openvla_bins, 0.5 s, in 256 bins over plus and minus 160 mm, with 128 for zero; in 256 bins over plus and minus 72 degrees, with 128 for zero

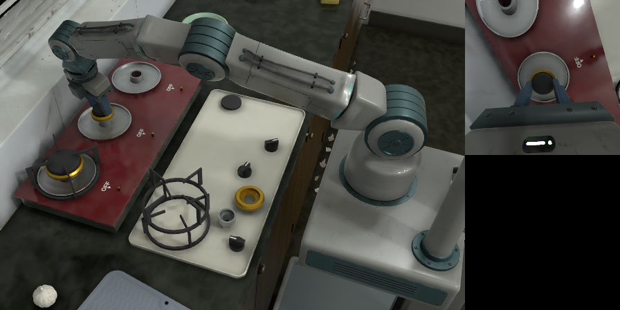R -330 -122 1380, 10 55 83, 77 48 -41, 42. Camera 1067, 1 -67 -74

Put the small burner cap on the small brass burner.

128 129 129 128 128 128 75
